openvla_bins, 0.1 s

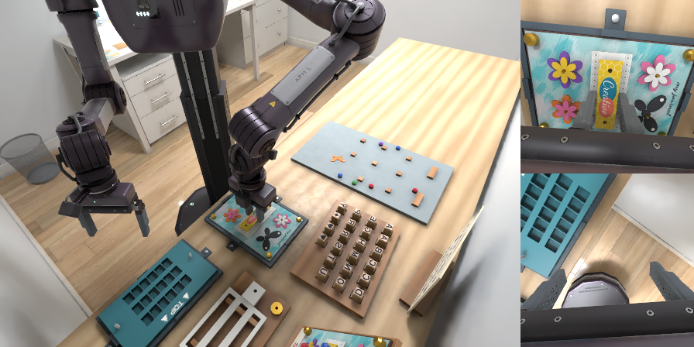R -319 128 646, 0 81 59, -100 -1 0, 110. L -14 105 749, 5 69 72, 78 42 -46, 27. Base. Camera 646, -5 -69 -72

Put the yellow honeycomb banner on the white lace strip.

128 128 128 128 128 128 255 128 129 129 128 128 128 52 128 128 128
